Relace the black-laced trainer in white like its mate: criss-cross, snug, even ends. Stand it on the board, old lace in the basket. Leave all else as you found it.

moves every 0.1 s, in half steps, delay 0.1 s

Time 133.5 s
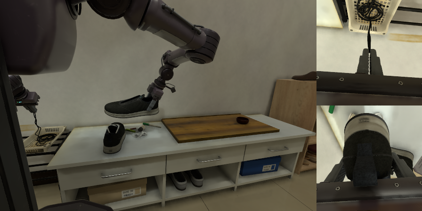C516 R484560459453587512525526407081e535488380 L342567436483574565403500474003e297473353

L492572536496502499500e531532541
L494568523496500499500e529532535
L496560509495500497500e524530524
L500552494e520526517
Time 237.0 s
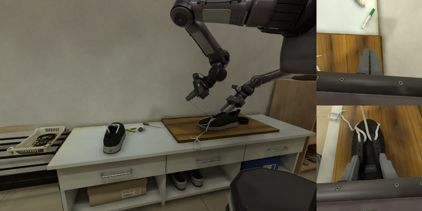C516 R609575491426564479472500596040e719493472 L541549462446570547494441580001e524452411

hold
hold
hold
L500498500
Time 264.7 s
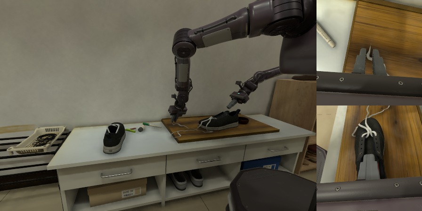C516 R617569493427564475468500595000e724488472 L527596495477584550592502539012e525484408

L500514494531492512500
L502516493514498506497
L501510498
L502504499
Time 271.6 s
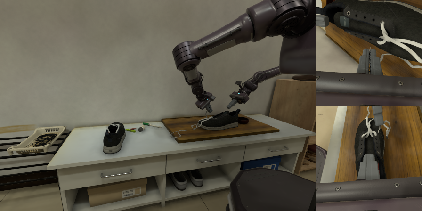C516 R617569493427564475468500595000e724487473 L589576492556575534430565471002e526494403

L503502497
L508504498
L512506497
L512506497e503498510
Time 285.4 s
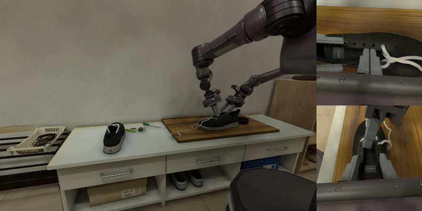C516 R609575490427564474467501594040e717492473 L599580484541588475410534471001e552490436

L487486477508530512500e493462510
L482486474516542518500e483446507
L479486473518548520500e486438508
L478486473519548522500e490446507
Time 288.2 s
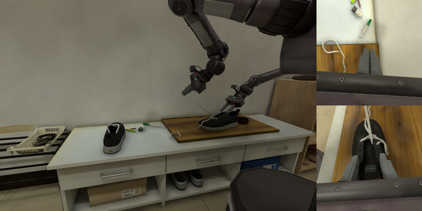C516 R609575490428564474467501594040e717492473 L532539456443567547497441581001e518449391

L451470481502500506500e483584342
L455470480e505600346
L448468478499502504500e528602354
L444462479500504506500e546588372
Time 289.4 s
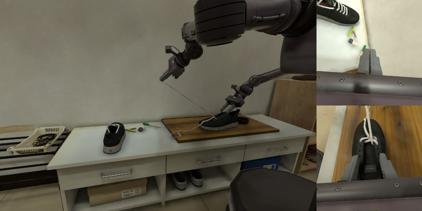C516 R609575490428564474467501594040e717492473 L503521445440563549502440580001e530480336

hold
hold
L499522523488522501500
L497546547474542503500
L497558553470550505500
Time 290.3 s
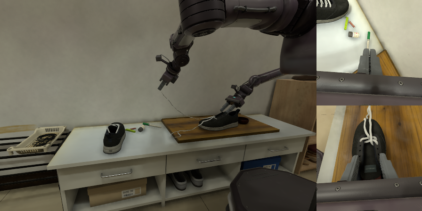C516 R609575490428564474467501594040e717492473 L501537460462576553545465582001e520470351

R502504501 L498556549472550504500
R502490499502498499500 L497554547472550504500
R506476500502496499460 L498554544472550504500
R529466508 L501556537476550503500
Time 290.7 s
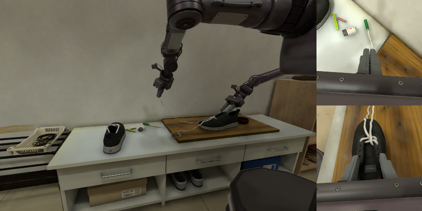C516 R609574490428564474466500594040e717491474 L500550471480586546575484564001e515463371

R551470516 L503558526480550504500
R539480512e519488501 L510560514490554503500e501518552
Re502494501 L515566502498556501500
L515572494500556500500
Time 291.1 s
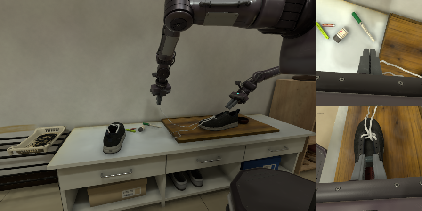C516 R617569493428564474466500594000e723487473 L502564477495591540595491530001e515465384

L519568501501556502500
L533562507499548504500e508530548
L546554516498540507500
L562544526496530507500
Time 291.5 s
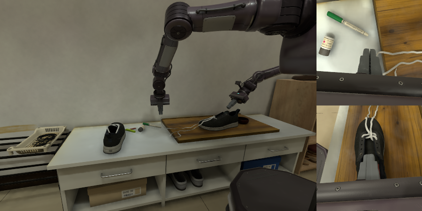C516 R617569493428565474465500594000e723487473 L507579478510592538599493491001e517470393

L571538535496522509500
L565540537495516510500
L552542537496512507500
L535548535499506504500
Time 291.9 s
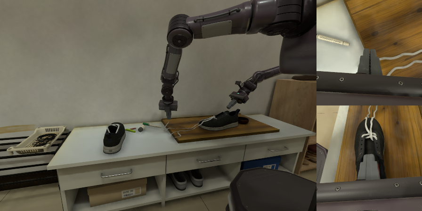C516 R617569493428564474465500594000e723487473 L521589486510594533597499475001e522475407

L521550536501502502500
L514538540
L515524545
L517510549
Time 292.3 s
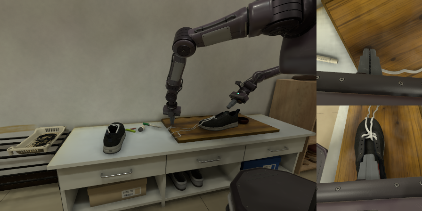C516 R617569493428565474465500594000e723487473 L526599494509594533596500473001e529482417

L516500547500500500513
L511500530
hold
L499500498
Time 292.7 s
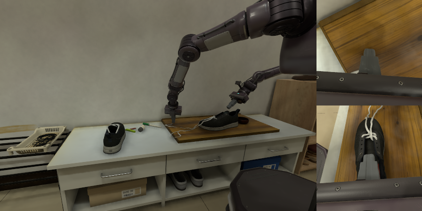C516 R617569493428564474465500594000e723487473 L529600503510594533596500473006e534485423

hold
hold
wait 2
L499474484502496501500
L501452466504490501500
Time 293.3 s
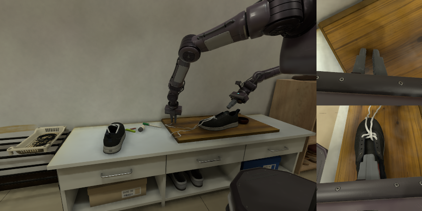C516 R617569493428564474465500594000e723487473 L529599502509594533596500473013e532483421

L502458443508484500500
L507478423511478501500e452474420
L508488414513476500500
L511490416514476498503
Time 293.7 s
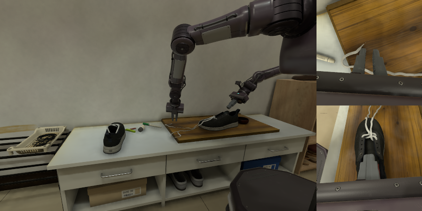C516 R617569493428564474465500594000e723487473 L529592489503591540599502487013e521476403

L508490414512474499500
L508490414513474500500
L508490414513476500500
L508490412513476500504
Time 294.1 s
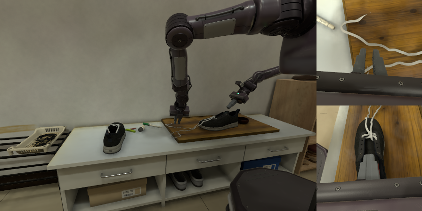C516 R617569493428564474465500594000e723487473 L531590470495587549600502507013e516474383

L508490414515476500500
L506490421512476499500
L502492451506486500500
L502496485502496501500
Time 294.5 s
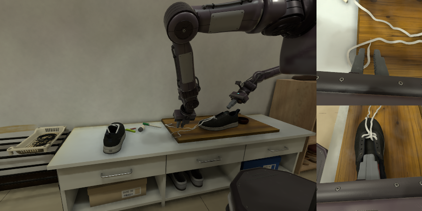C516 R617569493428564474465500594000e723487473 L532588452486582555597500525017e516472370

hold
hold
L500520513511504501500
L497538526520506505500
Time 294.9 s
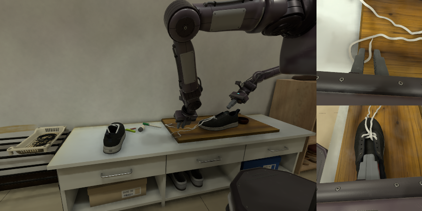C516 R617569493428564474465500594000e723487473 L532588452485581557597500525017e516473372

L496544530523506506500
L498538528520506505500e511552536
L500530515511504503500
L501520502504502501500
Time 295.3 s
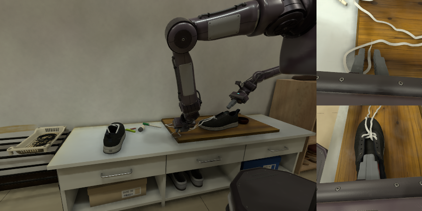C516 R617569493428565474465500594000e723487473 L531598458486572568598500520017e518483380

L502508499
hold
hold
L501502498498500501495
hold
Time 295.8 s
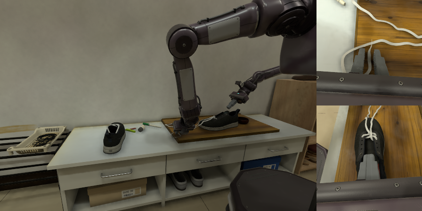C516 R617569493428564474465500594000e723487473 L531600459486570570598500520017e518484381

hold
L501502498500500500496
hold
L502502499498500501497
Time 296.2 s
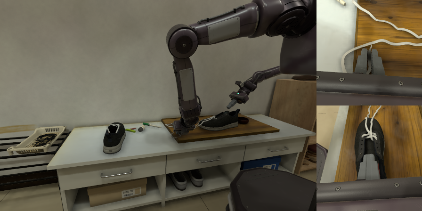C516 R617569493428564474465500594000e723487473 L531600459486570570598500520008e518484381

hold
L502502499500500500497
hold
hold
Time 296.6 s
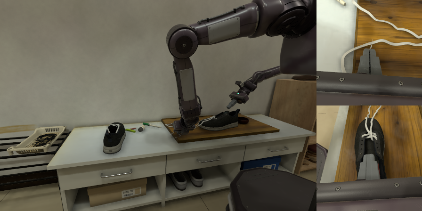C516 R617569493428564474465500594000e723487473 L531600459486570570598500520000e518484381

hold
hold
L502500499498500499517
L502496499
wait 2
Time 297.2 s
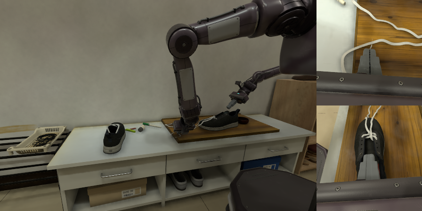C516 R617569493428564474465500594000e723487473 L531599459486571569598500520016e518484381

L499494498
L499490498
L502492499
hold
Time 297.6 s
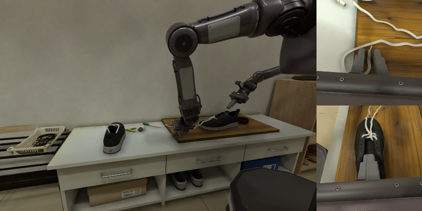C516 R617569493428564474465500594000e723487473 L531598459486571569598500520017e518483380

hold
L500506500501506502500
L501512502501510502497
hold
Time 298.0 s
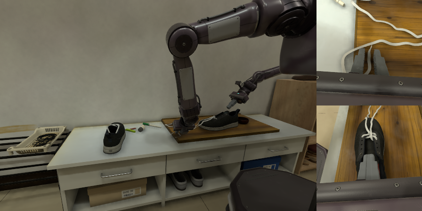C516 R617569493428564474465500594000e723487473 L531600459488570570599500516017e518484381

L502504499
L501504498500500500497
hold
L499504498498500501497
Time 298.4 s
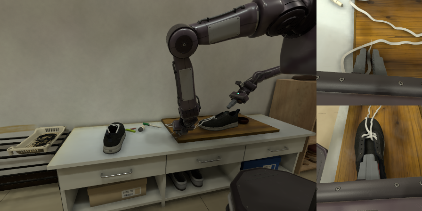C516 R617569493428564474465500594000e723487473 L531600459489570571599500516012e518484381

hold
L501504498498500501497
hold
hold
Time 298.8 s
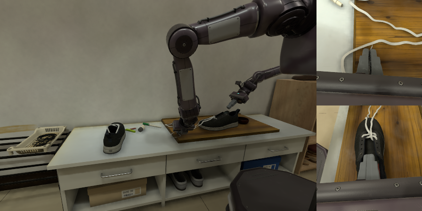C516 R617569493428564474465500594000e723487473 L531600459489570570599500516003e518484381

hold
L499504498498500501497
hold
hold
hold
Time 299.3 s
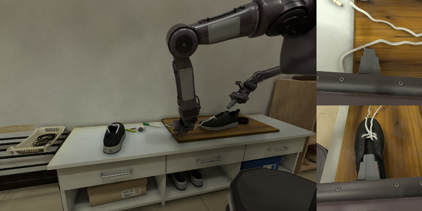C516 R617569493428564474465500594000e723487473 L531600459489570570599500516000e518484381

hold
L499496498
L499490498500500500510
L501486498500500500509
L503488495500500500517
L501490496
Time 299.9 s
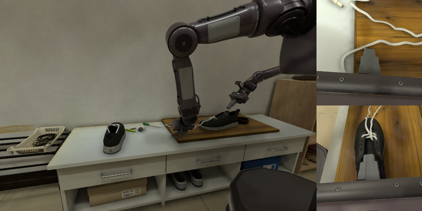C516 R617569493428564474465500594000e723487473 L531598458489571570599500516009e518482379

L501492496
L501494498
hold
hold
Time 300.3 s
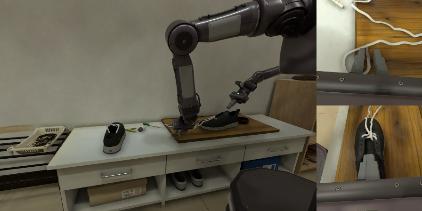C516 R617569493428564474465500594000e723487473 L531597458489571570599500516017e517481378

L500500500500486500500
L498502501500472500500
L498504501500470500500
L498506501500476500500
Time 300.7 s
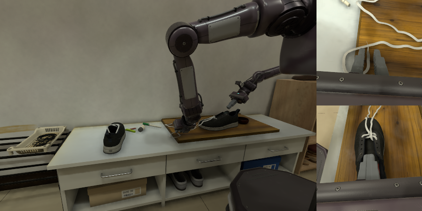C516 R617569493428564474465500594000e723487473 L531598458478571567595500531017e518484380

L500510500500486500500
L500510500
L500506500
hold
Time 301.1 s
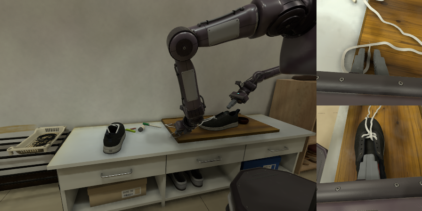C516 R617569493428564474465500594000e723487473 L530600458474571566593500537017e519486382

L502502499500500500497
L502502499500500500496
hold
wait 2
L502502499500500500497
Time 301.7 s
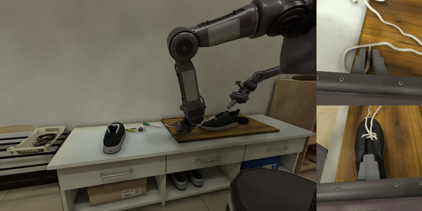C516 R617569493428564474465500594000e723487473 L530600458474571566593500537013e519486382

hold
L502502499500502500497
hold
L502502499500500500497
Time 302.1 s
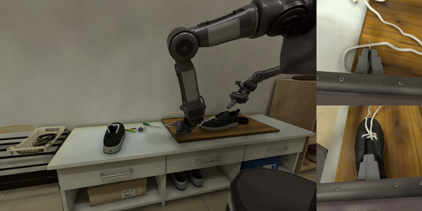C516 R617569493428564474465500594000e723487473 L530600458474570566593500537005e519486382

hold
hold
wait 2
L502502499498500501505
hold
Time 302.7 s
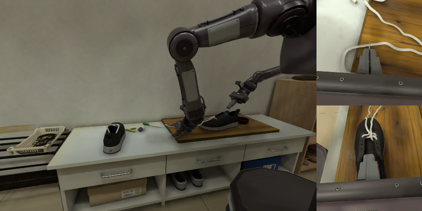C516 R617569493428564474465500594000e723487473 L530600458473570566593500537001e519486382

hold
L502502499499502498500
hold
hold
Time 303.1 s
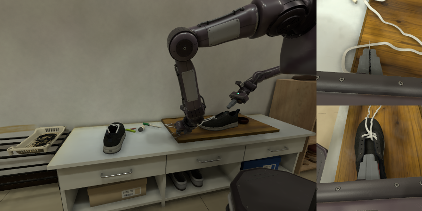C516 R617569493428564474465500594000e723487473 L530600458474571566593500537002e519486382

L504472499
L508444498
R502498499 L521434494492500494500
L544440487483498484500
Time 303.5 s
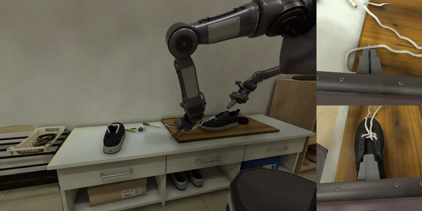C516 R617569493428564474465500594000e723487473 L532592458475572565593500537002e517479376

L570444482476498474500
L586452475468498468500
L595456476465498465500
L599456481465502465500
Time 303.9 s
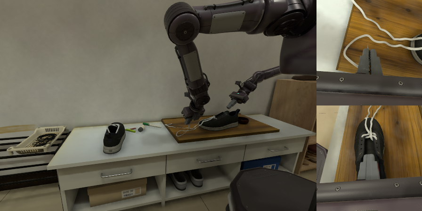C516 R617569493428564474465500594000e723487473 L548581454490587549591488539002e516472372

L601460495476516467500
L603464511489532468500e499500538
L605468523495540468500e499502546
L601474531499540467500e504510555
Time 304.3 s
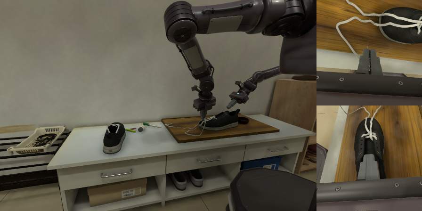C516 R617569493428564474465500594000e723487473 L570572454519592534592471527002e516472379

L586482537496532457500
L567490545492526450500
L552494549490522445500
L542500552490518445500
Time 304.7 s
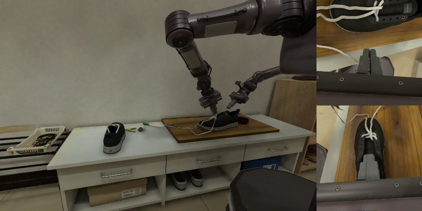C516 R617569493428564474465500594000e723487473 L587569463555581521581442508002e518477392

L531508543491512457500
L525518534494506473500
L516526525499502488500
L509532518
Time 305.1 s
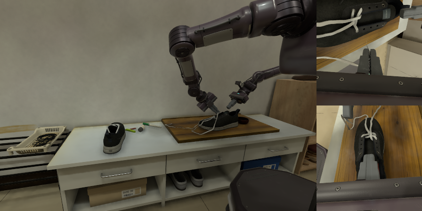C516 R617569493428564474465500594000e723487473 L593572472577563512563422507002e523484403

L505520509
L502506501
hold
hold
